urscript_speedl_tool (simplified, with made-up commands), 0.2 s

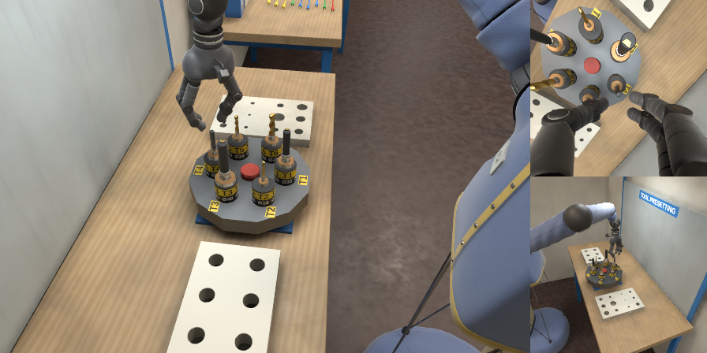R -126 570 786, -7 100 -3, -90 -8 -42, 31, tips 0 -28 177, 15 26 178, -15 26 178. Base. Camera 805, 0 70 72, 100 0 0

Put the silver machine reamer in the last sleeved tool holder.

speedl(in_tool([0.022, -0.020, -0.217, 0.00, 0.00, 0.00]), a=5)
rq_move(139)
set_thumb([0.000, -0.051, 0.000])
set_index([0.000, 0.057, 0.000])
set_middle([0.000, 0.054, 0.000])
set_base([0.000, 0.000, 0.00])
